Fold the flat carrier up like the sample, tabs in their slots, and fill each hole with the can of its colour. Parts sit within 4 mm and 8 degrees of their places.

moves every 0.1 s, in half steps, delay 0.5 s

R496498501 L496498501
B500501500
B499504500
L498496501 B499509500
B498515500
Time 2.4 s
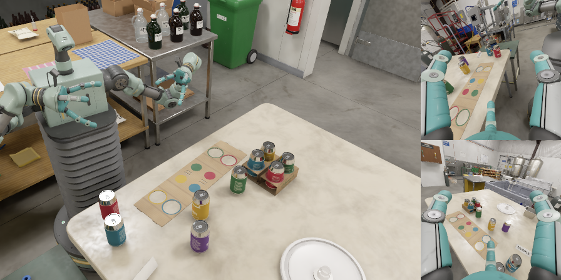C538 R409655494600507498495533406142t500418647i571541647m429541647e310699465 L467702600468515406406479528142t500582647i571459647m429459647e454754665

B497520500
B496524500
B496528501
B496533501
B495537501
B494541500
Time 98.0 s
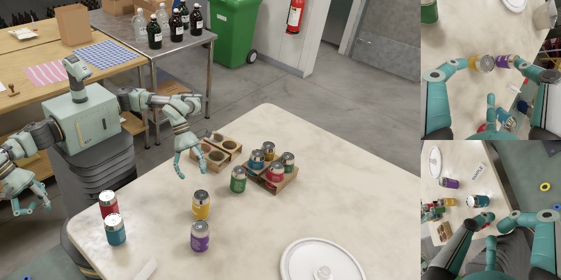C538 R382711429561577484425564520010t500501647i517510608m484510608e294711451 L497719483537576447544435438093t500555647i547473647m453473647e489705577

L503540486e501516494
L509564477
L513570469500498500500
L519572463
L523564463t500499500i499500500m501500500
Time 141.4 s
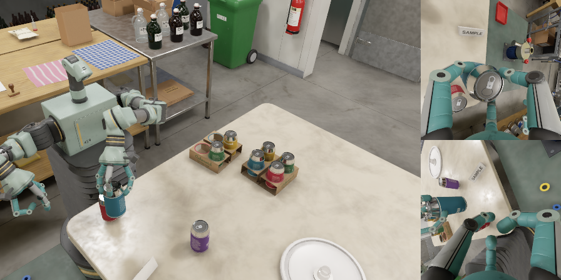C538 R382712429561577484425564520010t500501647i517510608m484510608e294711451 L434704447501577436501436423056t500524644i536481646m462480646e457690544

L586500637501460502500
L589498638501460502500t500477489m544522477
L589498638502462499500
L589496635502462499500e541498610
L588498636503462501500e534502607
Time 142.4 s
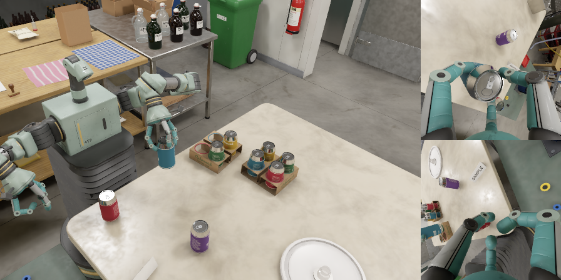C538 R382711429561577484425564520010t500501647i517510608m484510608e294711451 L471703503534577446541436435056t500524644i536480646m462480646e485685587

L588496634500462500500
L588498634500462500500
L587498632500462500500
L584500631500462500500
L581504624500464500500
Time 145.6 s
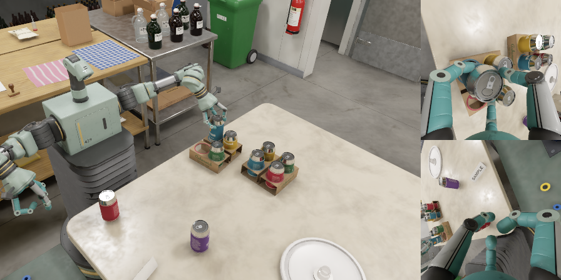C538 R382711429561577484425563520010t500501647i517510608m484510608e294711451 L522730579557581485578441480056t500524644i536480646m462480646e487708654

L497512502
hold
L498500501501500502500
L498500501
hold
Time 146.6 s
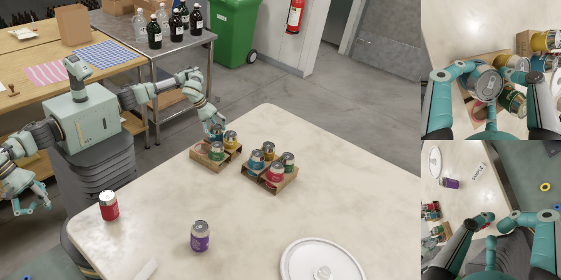C538 R382711429561577484425563520010t500501647i517510608m484510608e294711451 L522742579557581485578442479056t500525645i536481645m463481645e486713656

Lt500481492i454518474
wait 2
Lt500482492i455519475m545521475
Lt500491497i477510493m524510493
Lt500501500i500500501m500500501
L498498501t500501500i501499500m499499500
Lt500502500i502499500m498499500
Lt500503500i502498500m498498500
Lt500515501i506495500m494495500
Lt500519501i509492500m492493500
Lt500516501i506495500m495496500
Li501499500m500499500
Lt500504500i497501500
L491486504t500506500i499500500m501500500
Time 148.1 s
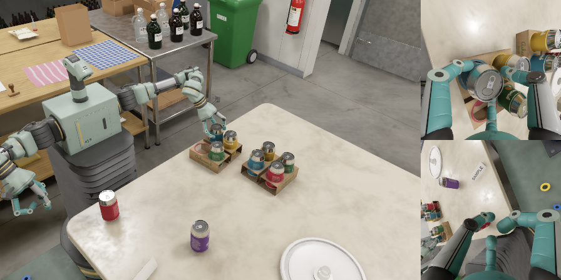C538 R382711429561577484425563520010t500501647i517510608m484510608e294711451 L522742579557581485578442479063t500528645i540480646m460479646e486713656

L480470506t500503500i499500500m501500500
L463442510t500505500i503498500m498498500
L450416515
L430402504500504500500
L411400483501510502500
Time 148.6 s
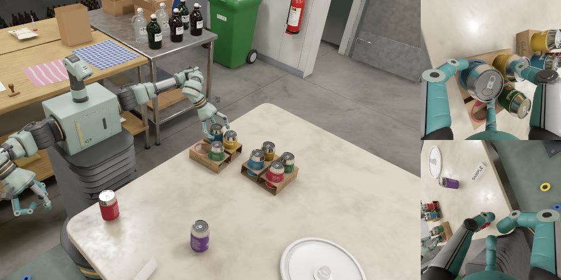C538 R382711429561577484425563520010t500501647i517510608m484510608e294711451 L522742579557581485578442479086t500549647i545474646m455474646e486713656

L398420449502518503500
L392444416503526505500
L389466394503532505500
L388478385502534506500
L387482383501536504500
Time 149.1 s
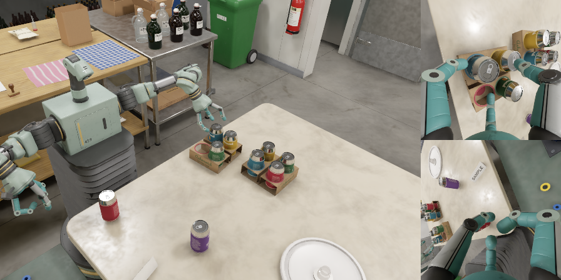C538 R382711429561577484425563520010t500501647i517510608m484510608e294711451 L512728581557581484578441479093t500554647i547473646m453473646e486705653

L388486385501536504500
L388488385499536503500
L388492385499536503500
L388496385497536502500
L388500385497536502500
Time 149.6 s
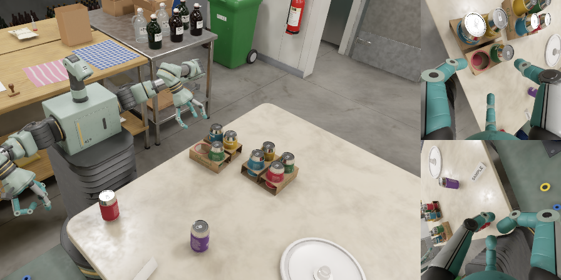C538 R382712429561577484425563520010t500501647i517510608m484510608e294711451 L489718560550583475574444462093t500554647i548473646m453472646e490692630

L388502385496534501500
L388506385497534499500
L389508387496536498500
L389512387494536499500
L390516388493536497500
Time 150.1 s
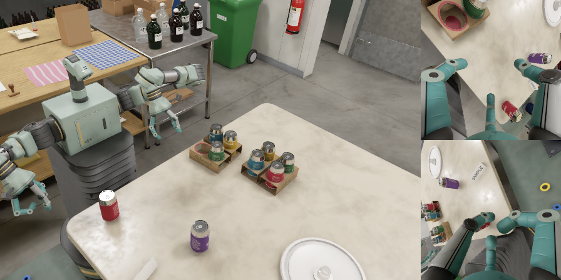C538 R382712429561577484425563520010t500501647i517510608m484510608e294711451 L464716533540584463561445443093t500554647i548473646m453472646e488685599

L390520388493534497500
L392522390492534496500
L395524392492534496500e435538397
L408522407493530497500e442538414
L429518427494522499500
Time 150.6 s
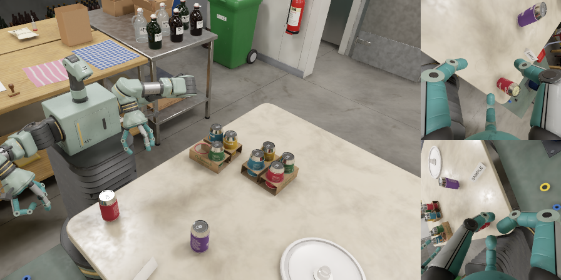C538 R382712429561577484425563520010t500501647i517510608m484510608e294711451 L442718509531583453546444431093t500554647i548473646m453472646e480684576

L456508457494514499500
L480502482
hold
hold
hold
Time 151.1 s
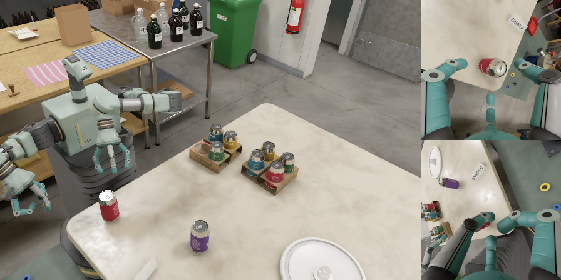C538 R382712429561577484425563520010t500501647i517510608m484510608e294711451 L417724482519580443524440424093t500554647i548473646m453472646e464690550

L499498503
hold
hold
L501498504
hold
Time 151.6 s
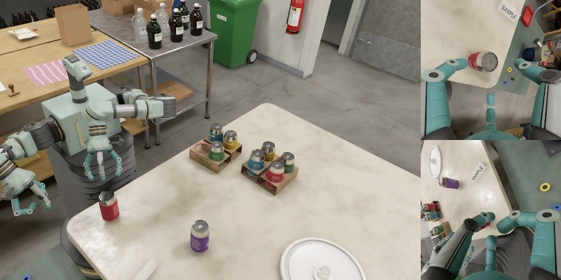C538 R382711429561577484425563520010t500501647i517510608m484510608e294711451 L413724478516579441521438424093t500554647i548473646m453472646e463691548

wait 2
L505516489
L508536476
L512556461
L513560455t500499500i499500500m500501500
L512558458
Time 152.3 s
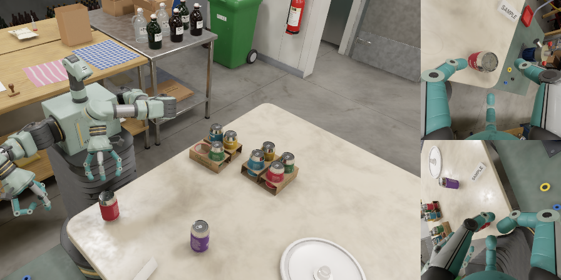C538 R382712429561577484425563520010t500501647i517510608m484510608e294711451 L413725478516579440521438424093t500554647i548473646m453472646e463691548

L510550462i499501500m501501500
L507540471t500494500i492505500m508504500
L506530477t500498500i498501500m502501500
L505520489t500492500i490506500m510506500
Lt500502500i502499500m498499500
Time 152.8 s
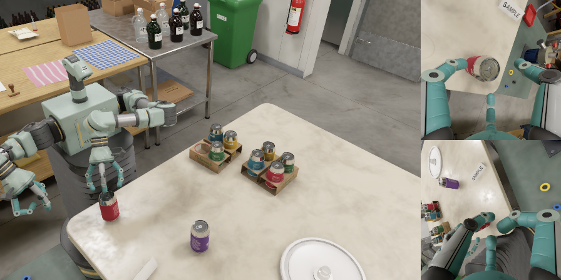C538 R382712429561577484425563520010t500501647i517510608m484510608e294711451 L415734471516579441521438424093t500554647i547473646m453473646e463698545

hold
L499496503t500496500i496502500m504502500
L499496503t500488500i490506500m511506500
Lt500488500
Lt500488500i500499500m499500500
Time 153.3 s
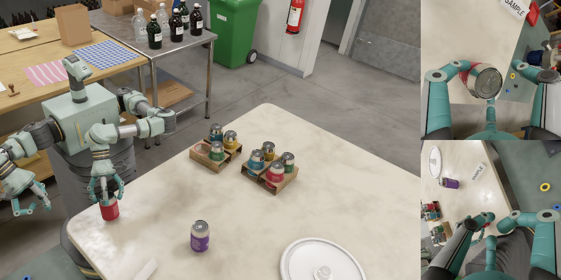C538 R382712429561577484425563520010t500501647i517510608m484510608e294711451 L416743465516579441521438424078t500548647i540477646m460477646e463705542

Lt500488500i500499500
Lt500488500
Lt500494500i499501500m502500500
Lt500495497i487507497m514507497
Lt500485492i471516491m529516491
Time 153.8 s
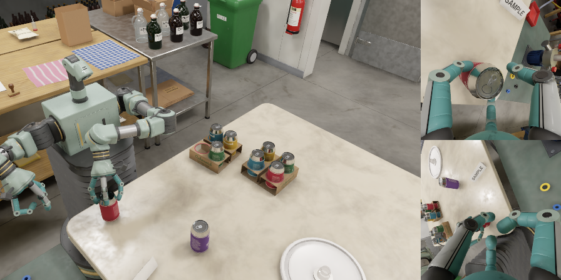C538 R382712429561577484425564520010t500501647i517510608m484510608e294711451 L416742465516579441521438424068t500538647i539479647m461479647e462705542

Lt500473484i458524479m542524479
Lt500472484i457523477m544524477
Lt500473485
hold
hold
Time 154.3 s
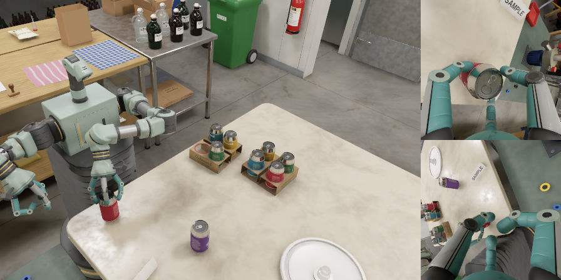C538 R382712429561577484425563520010t500501647i517510608m484510608e294711451 L416743465516579441521438424059t500527645i537480646m462479646e463705542

L499474503t500475486
L499448503
L499406503t500476488i456523477m543518478
L499376506
L500352507
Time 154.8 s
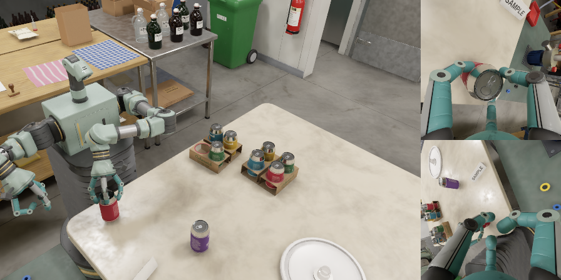C538 R382712429561577484425563520010t500501647i517510608m484510608e294711451 L416742465516579441521439424055t500524644i537481646m463482646e462705542

L506348513500498500500t500478489i456523476m544517478e470412520
L529362536500490500500
L557388563500480500500
L587428593500470500500
L602464612500466500500
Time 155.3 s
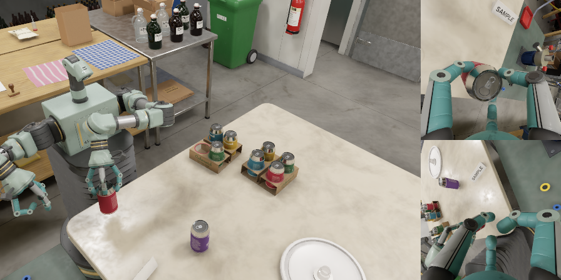C538 R382712429561577484425563520010t500501647i517510608m484510608e294711451 L417724465517579441521438424054t500523643i537480646m463483646e459693544

L610490619500462500500m544517477
L611498621500462500500
L611498618500462500500e565498596
L611498618500462500500
L611498618502462499500
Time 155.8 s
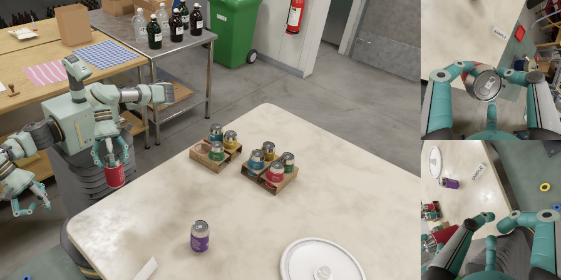C538 R382712429561577484425564520010t500501647i517510608m484510608e294711451 L427703476524579443530438427054t500523643i537480646m464482646e460679553

L611498621503460501500t500479490i455522475m544517477
L611496621503460501500
L611498621500462500500
L611498618500462500500
L611498618500462500500
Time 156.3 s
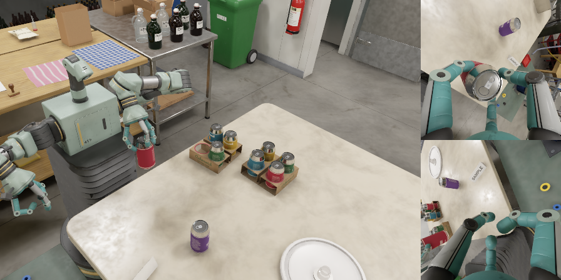C538 R382712429561577484425563520010t500501647i517510608m484510608e294711451 L454703504540578452551438440054t500523643i538481646m464482646e478676580

L611496618500462500500
L610498616502462499500
L605504612502464499500t500480491i454521475m544517477
L597510604502466499500
L577514585500472500500
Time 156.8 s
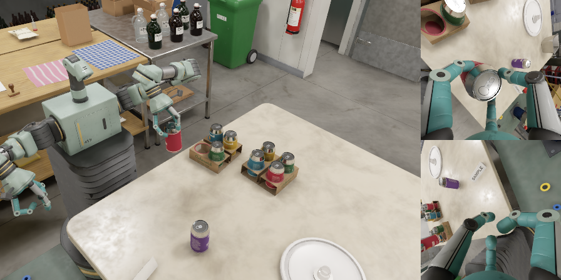C538 R382711429561577484425564520010t500501647i517510608m484510608e294711451 L477703528551579465565438456054t500523643i538481646m464481646e484677602

L558514564500478500500
L532508536
hold
L499496503
Lt500481491
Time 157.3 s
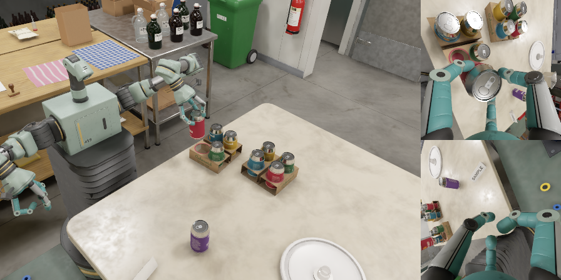C538 R382711429561577484425564520010t500501647i517510608m484510608e294711451 L500705553558579480574438474054t500523644i538481646m465481646e486681626

hold
hold
hold
L500512500502500506500t500482491i453520474m545517476
L502532499502500513500
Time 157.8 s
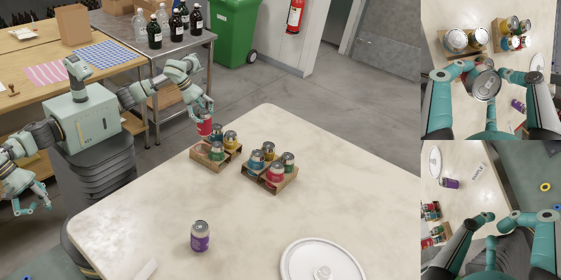C538 R382712429561577484425563520010t500501647i517510608m484510608e294711451 L506707559560579484576438480054t500523644i538481646m465481646e486684633

L503562498503500515500
L503580501t500482492i453519475
L499584503
L498576504e514540507
L497562502
L497552502
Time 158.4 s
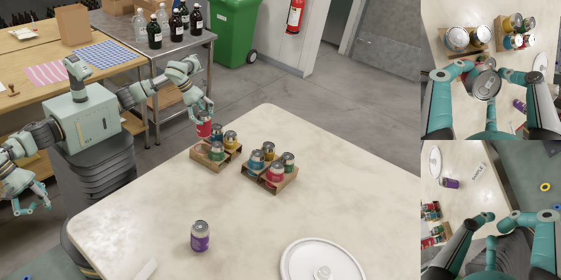C538 R382711429561577484425563520010t500501647i517510608m484510608e294711451 L506712558555582485580443479054t500523644i538481646m465481646e488687632

L497550502t501483493
L498554504
L499554503i452519474
L497548502
L498536501
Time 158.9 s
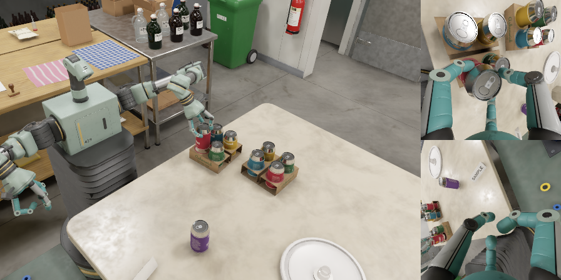C538 R382711429561577484425563520010t500501647i517510608m484510608e294711451 L506729558554583485580444479055t500523644i538481646m465481646e491696634

L497524502
L498512504
hold
hold
Lt501484493
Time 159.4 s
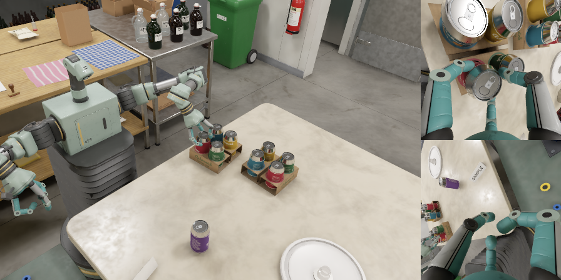C538 R382711429561577484425563520010t500501647i517510608m484510608e294711451 L506740558554583485580444479055t500523644i538481646m464481646e493701634

hold
L499496503
L499496503500500500500
Lt501484493i451518473
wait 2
Lt501485493i452518473
Lt501485493
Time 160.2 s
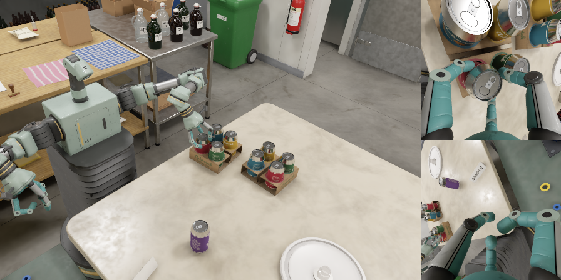C538 R382712429561577484425563520010t500501647i517510608m484510608e294711451 L506742559554583485580444479055t500523645i538481646m464481646e493703635

Lt501485494
Lt501486494i453519475m544517477
Lt500493497i476510492m522509493
Lt500500499i500500501m500500501
Lt500501500i501499500m499499500
Lt500502500i502499500m498498500
Lt500503500i502499499m498498499
Lt500515501i506495500m494495500
Lt500520501i509492500m491493500
Lt500518501i506494500m494495500
Lt500510501i500498500m499498501
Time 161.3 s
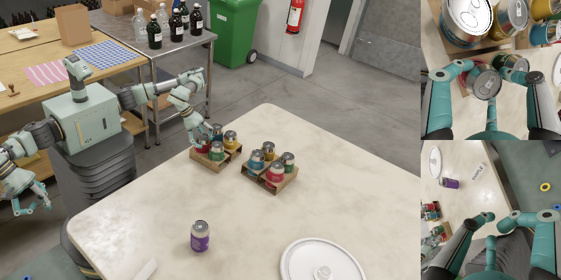C538 R382711429561577484425563520010t500501647i517510608m484510608e294711451 L506742559554583485580444479059t500525645i541480647m462481646e493703635

Li496501500m503501501
L492488503i494503500
L483474507t500503500i498501500m501500500
L468446510t500504500i501499500m498498500
L454422514t500501500i500500501m500499500
